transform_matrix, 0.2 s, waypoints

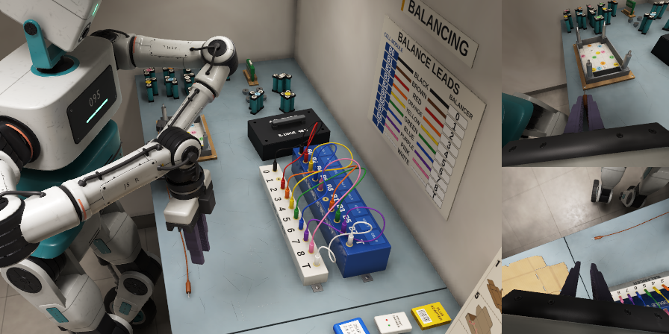R 460 -220 193, 9 0 -100, 0 100 0, 24. L 204 189 40, -26 65 -71, 93 38 1, 10. Base. Camera 730 -879 982, -19 75 -63, 97 25 0
right matrix: -0.996 0.000 0.090 0.460 0.000 1.000 0.000 -0.220 -0.090 0.000 -0.996 0.193; gripper: 0.024
left matrix: -0.273 0.926 -0.261 0.204 0.660 0.377 0.649 0.189 0.700 0.005 -0.714 0.040; gripper: 0.010
base: 0.000 0.000 0.000

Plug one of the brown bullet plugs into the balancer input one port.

right matrix: -0.996 0.000 0.090 0.460 0.000 1.000 0.000 -0.219 -0.090 0.000 -0.996 0.192
left matrix: -0.279 0.921 -0.271 0.205 0.652 0.389 0.651 0.189 0.705 0.004 -0.709 0.058; gripper: 0.000
base: -0.001 0.000 0.000
